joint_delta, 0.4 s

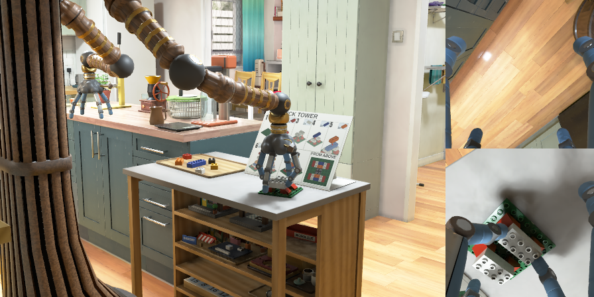R joints 81 50 -98 78 51 -76 -108, 572 -570 47, 0 0 -100, -38 92 0, 57, tips 0 -37 178, 116 0 177, 0 40 178, -115 0 177. L joints -3 47 86 97 -48 -97 1, 453 675 187, 0 0 -100, 0 -100 0, 195, tips 0 110 179, 110 0 179, 0 -110 179, -110 0 179. Torso joints 567. Base. Camera -770 -1884 529, 62 76 -19, 77 -64 0

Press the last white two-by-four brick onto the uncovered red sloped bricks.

R502501500505502496501503t500499500i500500500m500502501r500500500 L500500500502500498498500 B500500500
